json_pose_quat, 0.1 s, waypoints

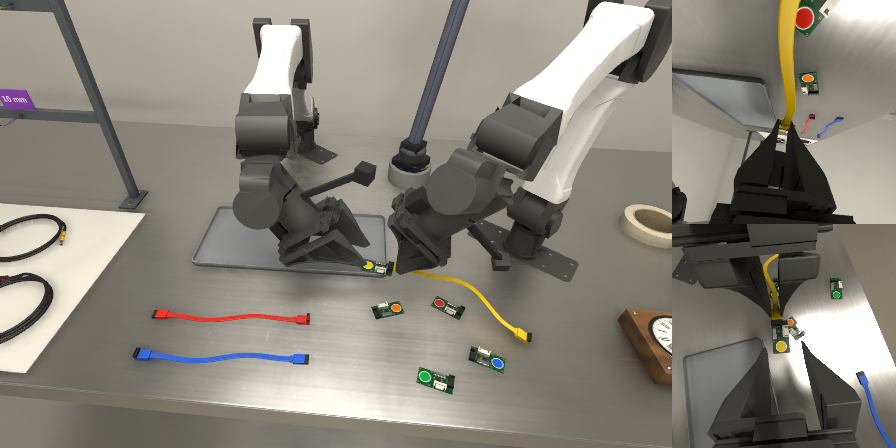R 365 129 105, -26 57 -78, 85 51 8, 44. L 328 185 81, 28 -60 -75, 90 45 -2, 13. Camera 713 364 512, -59 -49 -65, -65 76 2
{"right": {"position": [0.365, 0.129, 0.105], "rotation": [0.266, -0.453, -0.828, -0.197], "gripper": 0.044}, "left": {"position": [0.328, 0.185, 0.081], "rotation": [0.297, 0.490, 0.796, -0.193], "gripper": 0.013}}

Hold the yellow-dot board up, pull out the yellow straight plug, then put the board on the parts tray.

{"right": {"position": [0.365, 0.128, 0.106], "rotation": [0.265, -0.451, -0.829, -0.197]}, "left": {"gripper": 0.004}}
